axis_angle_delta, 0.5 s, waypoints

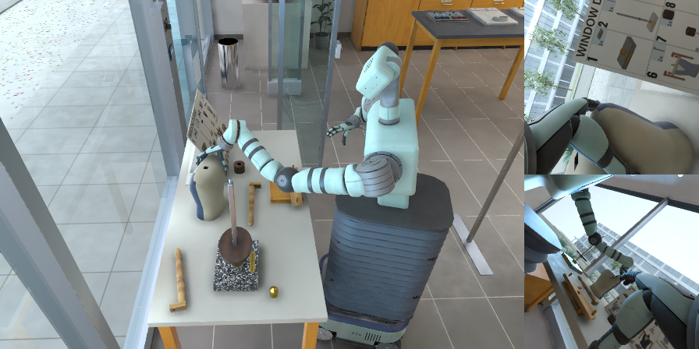R 231 -300 132, 41 49 -77, 49 59 64, 81, tips 13 -31 89, 18 110 90, 3 111 91. L 690 65 178, 2 34 -94, -100 5 0, 81, tips 13 15 101, 17 -94 101, 3 -96 101. Base. Camera 190 1175 1142, 20 -74 -64, -97 -25 -1

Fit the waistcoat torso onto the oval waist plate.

right position: 0.0 0.0 0.0; thumb: 0.0 0.0 0.0; index: 0.0 0.0 0.0; middle: 0.0 0.0 -0.1
left position: -0.7 -0.1 0.0; rotation: 0.02 0.01 -1.00 4.1; thumb: 0.0 -1.4 0.3; index: 0.1 0.9 0.3; middle: 0.1 0.5 0.1
base: 0.0 0.0 0.0
